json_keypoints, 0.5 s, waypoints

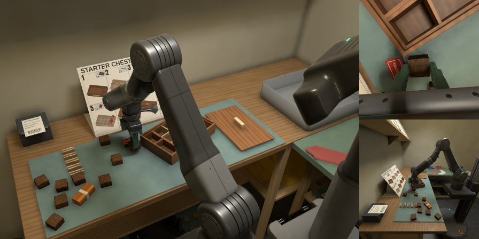R 614 39 897, 0 0 -100, -99 14 0, 39. Base. Camera -312 363 1741, 69 -40 -60, -48 -88 2
{"arm": {"points": [614.1, 38.8, 1017.1, 643.2, 34.6, 897.1, 584.8, 42.7, 897.1]}, "base": [0.0, 0.0, 0.000]}

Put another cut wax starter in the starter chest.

{"arm": {"points": [609.8, -1.2, 1088.3, 634.5, -2.6, 968.3, 585.5, -0.2, 968.2]}}
